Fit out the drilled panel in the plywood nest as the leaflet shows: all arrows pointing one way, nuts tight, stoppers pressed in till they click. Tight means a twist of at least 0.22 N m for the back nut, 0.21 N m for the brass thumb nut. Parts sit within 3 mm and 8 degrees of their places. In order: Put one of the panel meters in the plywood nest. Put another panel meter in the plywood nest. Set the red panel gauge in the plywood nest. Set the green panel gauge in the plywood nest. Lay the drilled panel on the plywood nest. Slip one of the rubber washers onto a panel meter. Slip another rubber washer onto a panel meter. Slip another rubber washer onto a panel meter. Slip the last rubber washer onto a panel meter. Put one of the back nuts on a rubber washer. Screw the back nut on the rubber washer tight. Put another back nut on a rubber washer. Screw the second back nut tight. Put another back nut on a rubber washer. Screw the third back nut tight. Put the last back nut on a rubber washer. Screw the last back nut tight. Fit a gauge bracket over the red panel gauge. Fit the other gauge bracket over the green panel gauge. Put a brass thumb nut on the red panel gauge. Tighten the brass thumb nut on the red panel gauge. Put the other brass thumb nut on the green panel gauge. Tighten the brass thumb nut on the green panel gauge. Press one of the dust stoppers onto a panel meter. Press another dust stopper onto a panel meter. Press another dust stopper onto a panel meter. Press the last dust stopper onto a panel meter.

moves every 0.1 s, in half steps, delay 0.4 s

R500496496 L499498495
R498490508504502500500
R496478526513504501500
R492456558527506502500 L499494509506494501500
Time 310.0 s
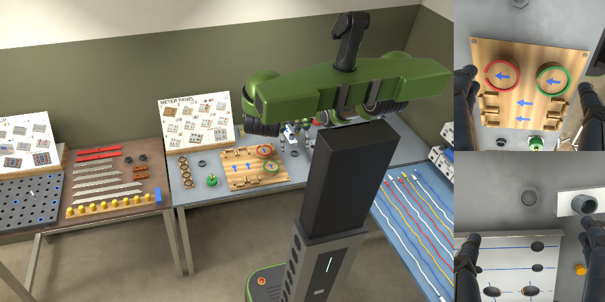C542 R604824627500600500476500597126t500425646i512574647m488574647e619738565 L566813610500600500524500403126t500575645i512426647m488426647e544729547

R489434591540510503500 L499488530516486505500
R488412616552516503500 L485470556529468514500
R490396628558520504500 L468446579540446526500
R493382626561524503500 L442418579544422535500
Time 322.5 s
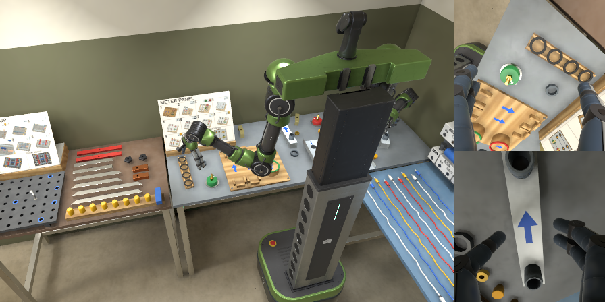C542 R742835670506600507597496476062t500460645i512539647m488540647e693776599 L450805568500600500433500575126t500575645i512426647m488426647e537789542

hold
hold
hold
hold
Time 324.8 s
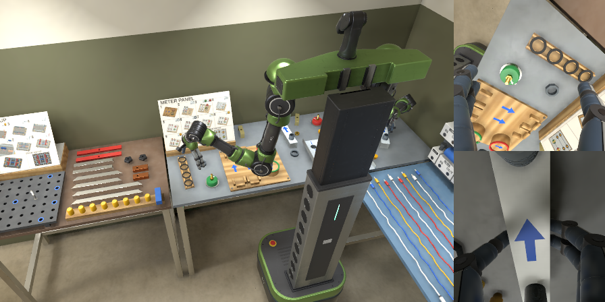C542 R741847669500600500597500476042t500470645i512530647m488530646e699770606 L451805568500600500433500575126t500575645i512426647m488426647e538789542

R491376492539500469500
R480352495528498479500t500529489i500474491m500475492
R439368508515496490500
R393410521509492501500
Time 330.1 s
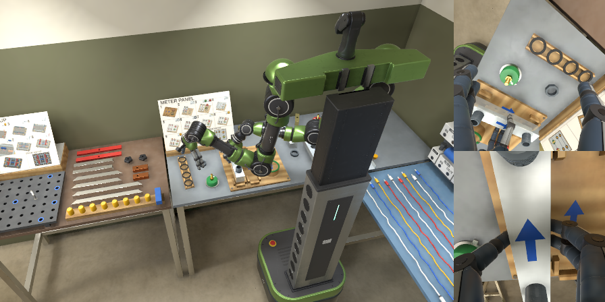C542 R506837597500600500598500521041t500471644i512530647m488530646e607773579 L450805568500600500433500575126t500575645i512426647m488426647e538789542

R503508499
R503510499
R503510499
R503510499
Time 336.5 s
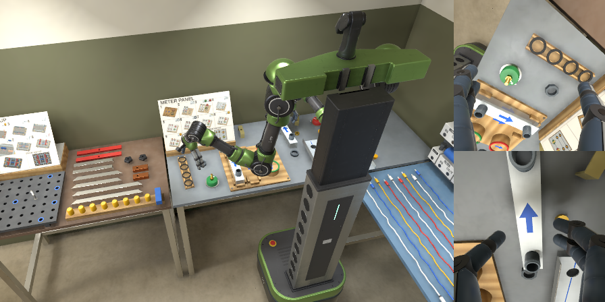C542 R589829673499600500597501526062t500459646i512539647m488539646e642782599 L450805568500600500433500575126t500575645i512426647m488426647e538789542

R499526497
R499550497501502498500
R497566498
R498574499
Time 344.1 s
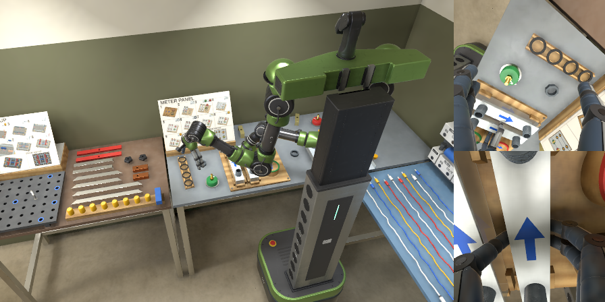C542 R525844600500600500598500521043t500470645i512530646m488530646e625783577 L450805568500600500433500575126t500575645i512426647m488426647e538789542

Rt500489501
R503498499
Rt500495501
Rt500495500
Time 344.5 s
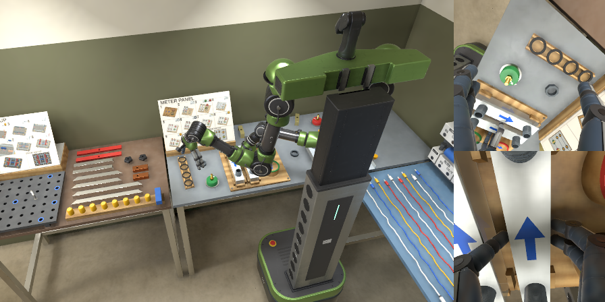C542 R525844600500600500598500521056t500463645i512536647m488536646e625783576 L450805568500600500433500575126t500575645i512426647m488426647e538789542

hold
R501494498t500495500
R501482498
R507464504t500494500
R520444517500498500500
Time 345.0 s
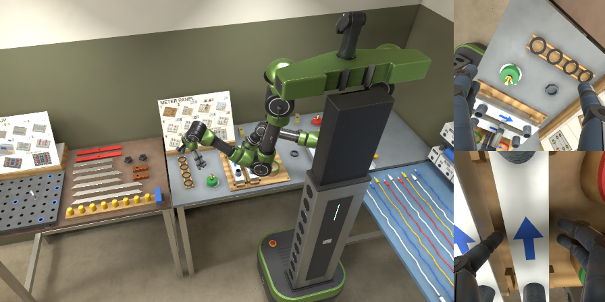C542 R526844600499600500598501521070t500457646i512544647m488544646e625783576 L450805568500600500433500575126t500575645i512426647m488426647e538789542

R546436536500496500500
R577438562503494499500t500502500
R604446584503494499500t500503500
R622454597503492499500t500503500
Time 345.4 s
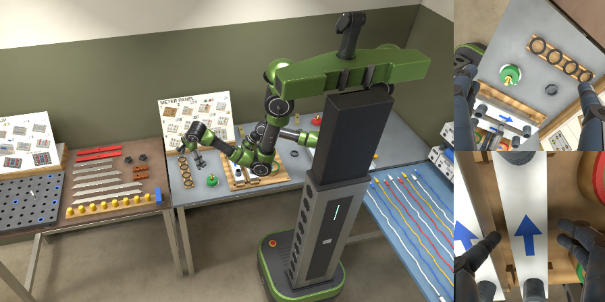C542 R526841601499600500598501521075t500452646i512544647m488544646e625783576 L450805568500600500433500575126t500575645i512426647m488426647e538789542

R629462604503492499500
R633470606503492499500
R633480608504490498500
R635488609504490498500
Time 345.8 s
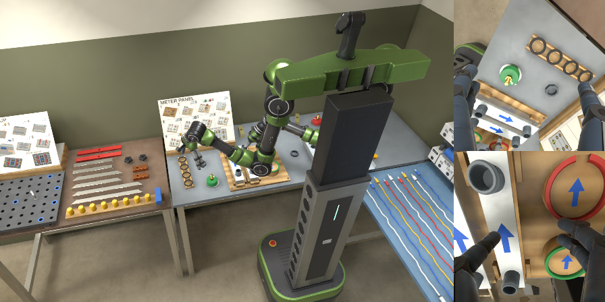C542 R535832608499600501597501524074t500453646i512544647m488544646e632785577 L450805568500600500433500575126t500575645i512426647m488426647e538789542

R637494610504490498500
R639498611504492498500
R639500611503492499500
R637502610503492499500
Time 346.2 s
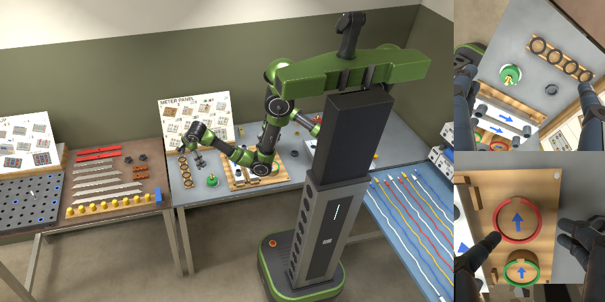C542 R558827628499600503596500529073t500454646i512544647m488544646e641787578 L450805568500600500433500575126t500575645i512426647m488426647e538789542

R637500610503492499500
R636500612504492498500
R636500612504492498500
R637500610504490498500
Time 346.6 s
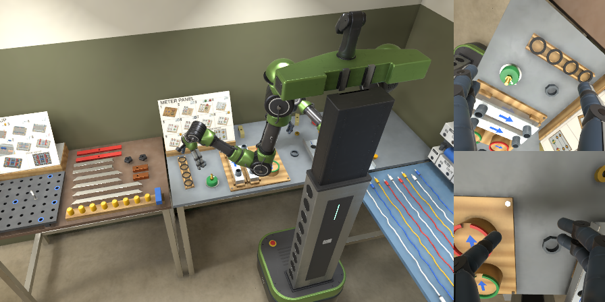C542 R579827645499600504594500533073t500454646i512544647m488544646e647788580 L450805568500600500433500575126t500575645i512426647m488426647e538789542

R637502610504490498500
R637506610503490499500
R637510610503492499500
R637514610503492499500
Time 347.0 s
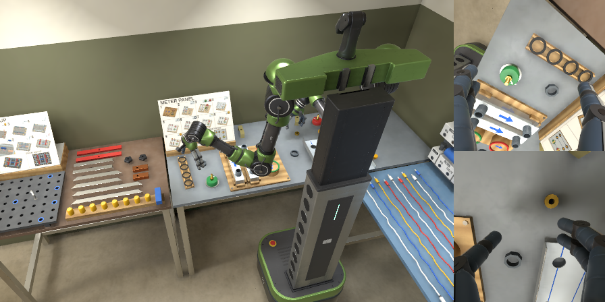C542 R601827663499600506593499538073t500454646i512544647m488544646e649787587 L450805568500600500433500575126t500575645i512426647m488426647e538789542

R629514604504492498500
R618514595
R597510576503494499500
R573508557503496499500
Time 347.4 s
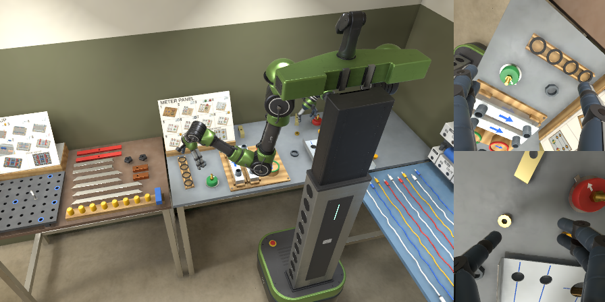C542 R622828681498600507591499542073t500454646i512544647m488544646e652783598 L450805568500600500433500575126t500575645i512426647m488426647e537789542

R547504535
R525502517
hold
hold
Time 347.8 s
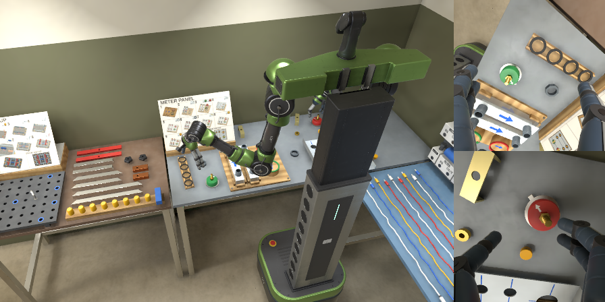C542 R640831696498600508589498546073t500454646i512544647m488544646e657777612 L450805568500600500433500575126t500575645i512426647m488426647e538789542

R501498498
hold
R501500498
R501512498496500500500
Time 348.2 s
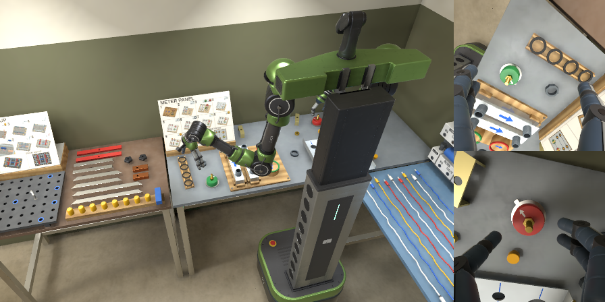C542 R644831699499600509589497546073t500454646i512544647m488544646e659775616 L450805568500600500433500575126t500575645i512426647m488426647e538789542

R500526500491500499500
R500546500488500497500
R500560500486500496500
R500568500489500498500
R501566498
R499552497
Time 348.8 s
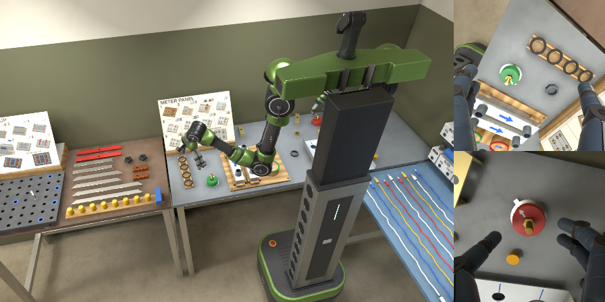C542 R644834699499600506589498546073t500454646i512544647m488544646e659774617 L450805568500600500433500575126t500575645i512426647m488426647e538789542

R501536498
R501520498
R502510497
hold
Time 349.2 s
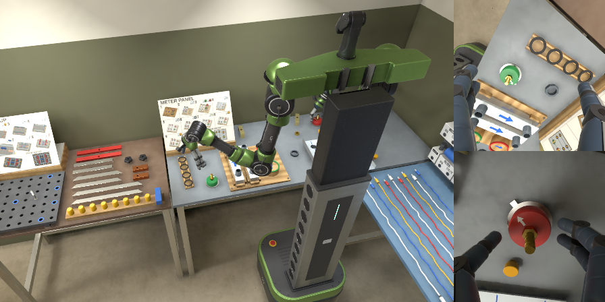C542 R644844699500600500589500546073t500454646i512544647m488544646e659770623 L450805568500600500433500575126t500575645i512426647m488426647e538789542

hold
hold
Rt500504500i500496500m500495500
Rt500512500i500488500m500488500
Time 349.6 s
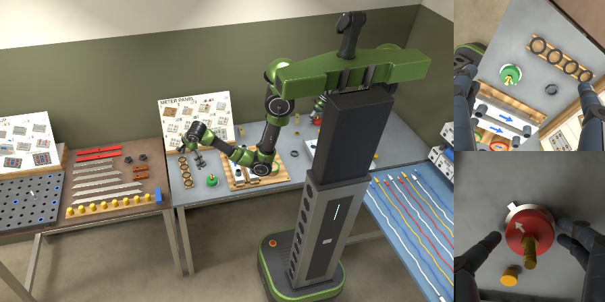C542 R644848699500600500589500546073t500454646i512544647m488544646e659769624 L450805568500600500433500575126t500575645i512426647m488426647e538789542

Rt500512500i500488500m500488500
Rt500504499i500497500m500497500
Rt500514497i500490499m500489499
Rt500527492i500480496m500479496
R501496498t500535488i500473493m500472493
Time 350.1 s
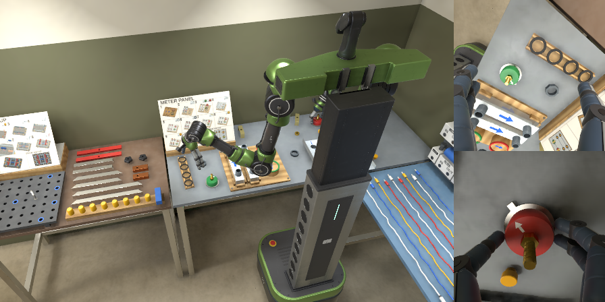C542 R644848699500600500589500546059t500461646i512538647m488537646e659769624 L450805568500600500433500575126t500575645i512426647m488426647e538789542

R501482498t500533489
R496466495t500533489i500472492m500470492
R472450477500510500500t500532489m500471492
R441442451500522500500t500531490i500473493m500472493
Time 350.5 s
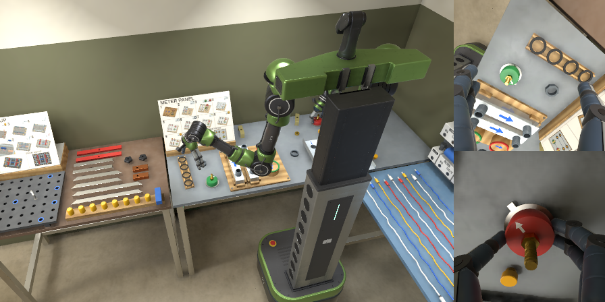C542 R644848699500600500589500546053t500465645i512535647m488535646e659769624 L450805568500600500433500575126t500575645i512426647m488426647e538789542

R407446425500534500500i500474493m500473493
R384454404500542500500t500530491
R373464393500548500500
R368468390500550500500
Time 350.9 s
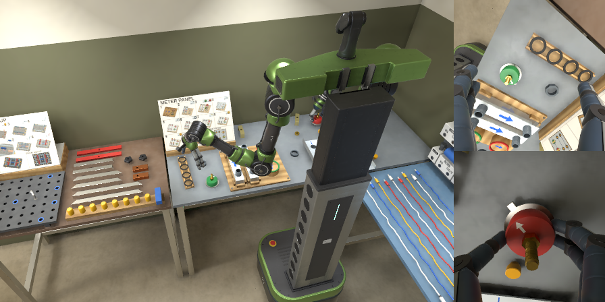C542 R642843698500600500590500544053t500465644i512535647m488535646e659771622 L450805569500600500433500575126t500575645i512426647m488426647e538789542

R366468389499550502500
R366468389501550503500
R366470389501552503500
R368470390501550503500
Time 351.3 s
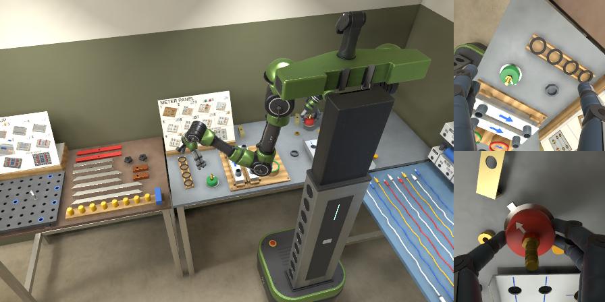C542 R624836684501600500597499523053t500465644i512535647m488535646e654781605 L450805568500600500433500575126t500575645i512426647m488426647e538789542

R379472399501546503500
R392474411501540503500t500529491i500475493m500474493
R418480431499532502500
R442484452499524502500
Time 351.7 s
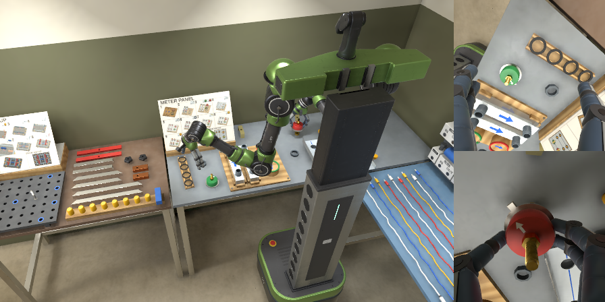C542 R603832667501600500600499495053t500465644i512535647m488535646e650787587 L450805568500600500433500575126t500575645i512426647m488426647e538789542

R468490472
hold
R497496494501502503500
R502498497
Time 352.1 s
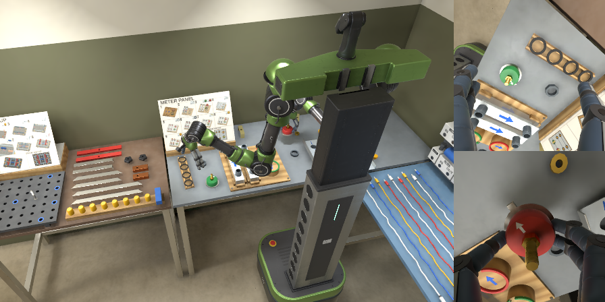C542 R586828653501600500596499474053t500465644i512535646m488535646e650788578 L450805568500600500433500575126t500575645i512426647m488426647e538789542

hold
hold
B498503500
B493513500
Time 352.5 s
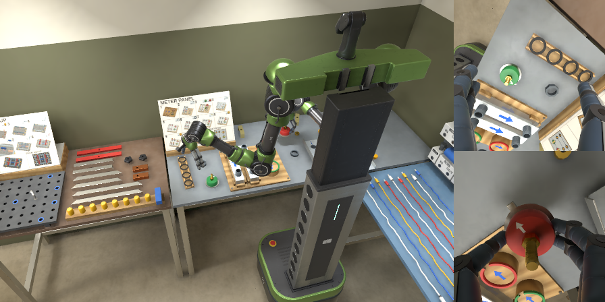C542 R583827651500600500595500470053t500465644i512535646m488535646e649788577 L450805568500600500433500575126t500575645i512426647m488426647e538789542

B486526500
B480539499
B475548499
B472553499
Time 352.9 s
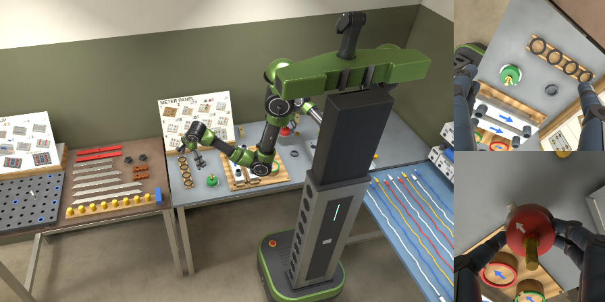C542 R582828650500600500595500470053t500465644i512535646m488535646e649788577 L450805568500600499433500575126t500575645i512426647m488426647e537789541

B472552500
B475547500
B479538499
B486526499
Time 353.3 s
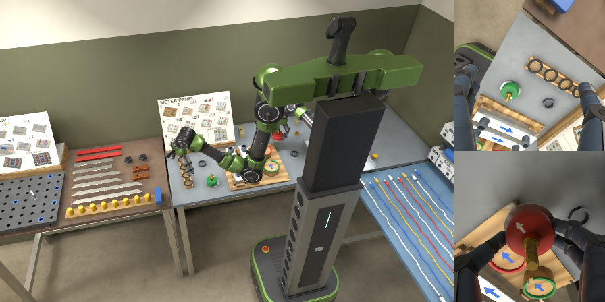C542 R568827637500600500595500469053t500465644i512535646m488535646e637788565 L436805555500600500434500575126t500575645i512426647m488426647e525789531

B493513500
hold
hold
hold
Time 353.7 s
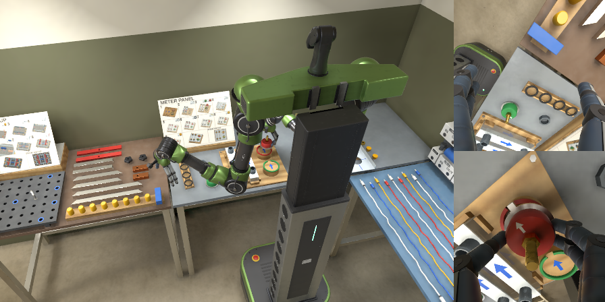C542 R552827623500600500595500469053t500465644i512535646m488535646e620788551 L419805541501600500434500575126t500575645i512426647m488426647e508789516

hold
hold
hold
hold
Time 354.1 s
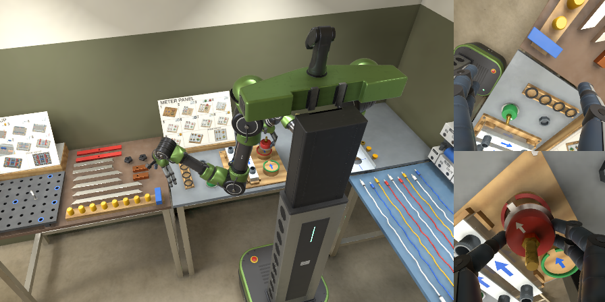C542 R552828623500600500595500469053t500465644i512535646m488535646e618788548 L419805541500600499434500575126t500575645i512426647m488426647e506789513

hold
hold
R503504499
R500508500
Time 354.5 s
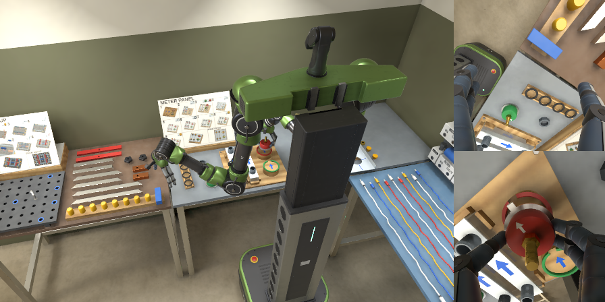C542 R551827622500600500595500469053t500465644i512535646m488535646e618788548 L418805540500600500434500575126t500575645i512426647m488426647e505789513

R498516499
R497520501
R497520501
R499516502
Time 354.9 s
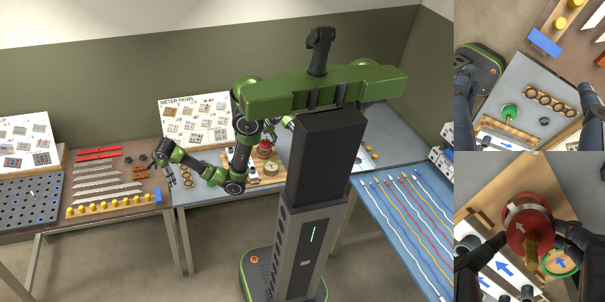C542 R551828622500600500595500469053t500465644i512535646m488535646e618788548 L418805540500600500434500575126t500575645i512426647m488426647e505789513

hold
hold
hold
Rt500529492m500473492
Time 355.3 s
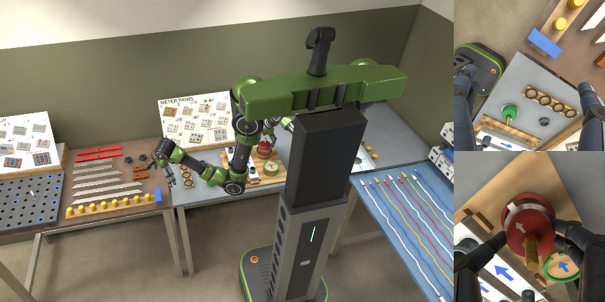C542 R550831623500600500595500469053t500465644i512535646m488535646e617788548 L418805540500600500434500575126t500575645i512426647m488426647e505789513

hold
hold
R503500499
R503504499
R503508499500502500500
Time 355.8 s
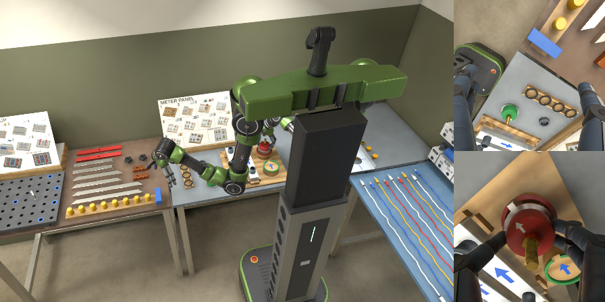C542 R550832623500600500595500469053t500465644i512535646m488535646e617788548 L418805540500600500434500575126t500575645i512426647m488426647e505789513

R501510498499504502500
R501510498
R501510498
R502512501
R503512499
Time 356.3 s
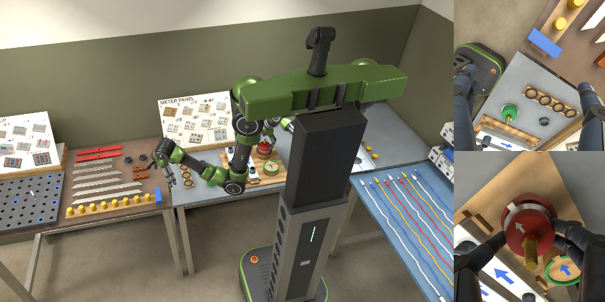C542 R550833623500600500595500469053t500465645i512535646m488535646e617788548 L418805540500600500434500575126t500575645i512426647m488426647e505789513

R503512499
R503510499
R501508498
hold
